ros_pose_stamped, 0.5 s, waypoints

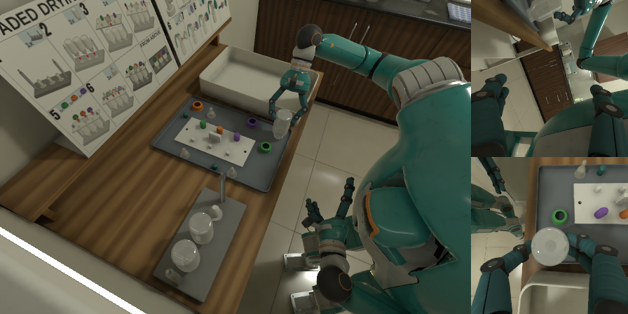R 249 -398 96, 22 47 -86, 91 -42 0, 45, tips 0 -31 145, 12 30 146, -12 31 147. L 159 -140 45, -31 -94 -12, -40 1 92, 126, tips 0 75 145, 12 -74 147, -12 -74 147. Base. Camera 472 116 630, -8 -56 -82, -100 8 4
right_pose: {position: {x: 0.2486, y: -0.3975, z: 0.0956}, orientation: {x: -0.813, y: -0.517, z: -0.225, w: 0.145}}
right_gripper: {position: 0.0446}
right_thumb: {thumb_x: 0.0000, thumb_y: -0.0310, thumb_z: 0.1453}
right_index: {index_x: 0.0115, index_y: 0.0300, index_z: 0.1464}
right_middle: {middle_x: -0.0115, middle_y: 0.0314, middle_z: 0.1466}
left_pose: {position: {x: 0.1589, y: -0.1398, z: 0.0451}, orientation: {x: 0.703, y: -0.259, z: 0.024, w: 0.662}}
left_gripper: {position: 0.1261}
left_thumb: {thumb_x: 0.0000, thumb_y: 0.0751, thumb_z: 0.1454}
left_index: {index_x: 0.0115, index_y: -0.0741, index_z: 0.1465}
left_middle: {middle_x: -0.0115, middle_y: -0.0741, middle_z: 0.1465}
base: {forward: 0.0000, left: 0.0000, turn_left: 0.000}

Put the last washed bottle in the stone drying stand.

right_pose: {position: {x: 0.2606, y: -0.3980, z: 0.1179}, orientation: {x: -0.815, y: -0.515, z: -0.225, w: 0.144}}
right_gripper: {position: 0.0297}
right_thumb: {thumb_x: 0.0000, thumb_y: -0.0228, thumb_z: 0.1437}
right_index: {index_x: 0.0115, index_y: 0.0237, index_z: 0.1454}
right_middle: {middle_x: -0.0115, middle_y: 0.0229, middle_z: 0.1448}
